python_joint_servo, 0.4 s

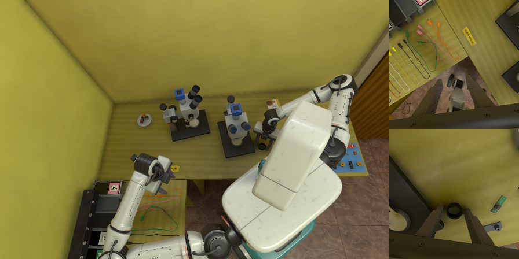R joints 85 64 -122 122 -104 55 126, 307 -244 17, -7 16 -98, -91 -41 0, 56. L joints 114 67 -88 124 -69 104 -91, 340 280 328, 0 0 -100, 50 -87 0, 60. Torso joints 375. Base. Camera 8 197 1240, 45 -14 -88, -56 -81 -16
right.servo_j([1.475, 1.112, -2.124, 2.129, -1.822, 0.959, 2.194])
right.gripper.move(0.056)
left.servo_j([1.987, 1.169, -1.541, 2.157, -1.199, 1.820, -1.584])
left.gripper.move(0.060)
torso.move(0.375)
base.move(0.000, 0.000, 0.000)

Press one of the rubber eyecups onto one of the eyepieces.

right.gripper.move(0.028)
